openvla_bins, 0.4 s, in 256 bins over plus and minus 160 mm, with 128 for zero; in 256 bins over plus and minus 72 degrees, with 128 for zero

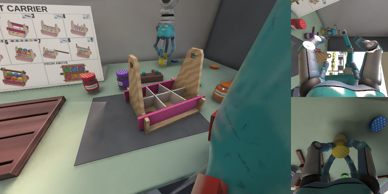R 97 -229 518, 0 79 62, 90 27 -35, 35, tips 0 -23 121, 27 0 121, 0 25 122, -22 0 121. L -221 -107 86, 51 -52 68, -61 -78 -14, 91, tips 0 52 123, 52 0 123, 0 -52 123, -53 0 123. Base. Head -49 38. Camera 183, 0 -79 -61

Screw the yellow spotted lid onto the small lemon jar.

128 128 128 128 188 174 40 128 128 128 128 128 128 128 128 128 128 128 128 128 128 128 128 128 128 185 128 128 128 128 128 128 128 128 128 128 128 128 128 128 128 128 128
